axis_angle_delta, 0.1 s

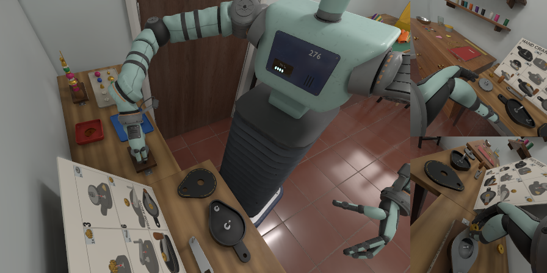R 532 -194 60, -1 -2 -100, 50 87 -2, 10, tips 12 27 104, 20 51 105, 5 50 104. L 339 323 154, 54 -71 -45, -72 -67 19, 81, tips 13 10 103, 18 -89 104, 3 -89 105. Base. Camera 682 184 601, -50 -42 -76, -71 70 8

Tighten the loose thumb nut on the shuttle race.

right position: -0.1 0.0 0.0; rotation: 0.02 0.00 -1.00 25.0; gripper: 0.0; thumb: 0.2 1.2 -0.4; index: -0.1 -0.6 -0.2; middle: 0.0 -0.4 -0.2
left position: 0.0 0.0 0.0; rotation: 0.37 0.87 0.31 0.1
base: 0.0 0.0 0.0
